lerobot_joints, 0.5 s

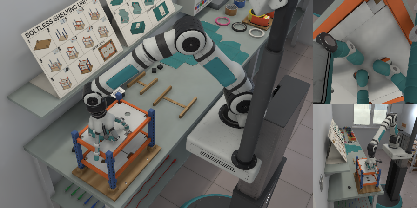R joints -40 32 99 -1 57 42, 460 333 238, -9 -9 -99, 100 -3 -9, 21, tips 0 -16 129, 100 -33 140, 14 13 132, -15 13 132, -89 -29 145. Torso joints 824. Base. Camera -273 1051 1417, 41 -59 -70, -82 -57 1
{"j1.pos": -39.9, "j2.pos": 31.6, "j3.pos": 99.0, "j4.pos": -0.5, "j5.pos": 56.8, "j6.pos": 41.6, "grip.pos": 13, "thumb_x.pos": 0.0, "thumb_y.pos": -15.9, "thumb_z.pos": 129.1, "index_x.pos": 100.1, "index_y.pos": -32.6, "index_z.pos": 139.8, "middle_x.pos": 14.3, "middle_y.pos": 12.8, "middle_z.pos": 131.9, "ring_x.pos": -14.8, "ring_y.pos": 13.5, "ring_z.pos": 132.1, "little_x.pos": -88.9, "little_y.pos": -28.6, "little_z.pos": 145.2, "t1.pos": 824.5, "forward.pos": 0.0, "left.pos": 0.0, "turn_left.pos": 0.0}

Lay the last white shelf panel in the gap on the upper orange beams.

{"j1.pos": -40.0, "j2.pos": 31.6, "j3.pos": 99.0, "j4.pos": -0.6, "j5.pos": 56.7, "j6.pos": 41.6, "grip.pos": 26, "thumb_x.pos": 0.0, "thumb_y.pos": -31.4, "thumb_z.pos": 133.3, "index_x.pos": 106.1, "index_y.pos": -34.6, "index_z.pos": 134.8, "middle_x.pos": 19.3, "middle_y.pos": 24.7, "middle_z.pos": 132.8, "ring_x.pos": -19.8, "ring_y.pos": 24.5, "ring_z.pos": 133.0, "little_x.pos": -110.4, "little_y.pos": -35.8, "little_z.pos": 131.0, "t1.pos": 824.5, "forward.pos": 0.0, "left.pos": -0.3, "turn_left.pos": 0.0}
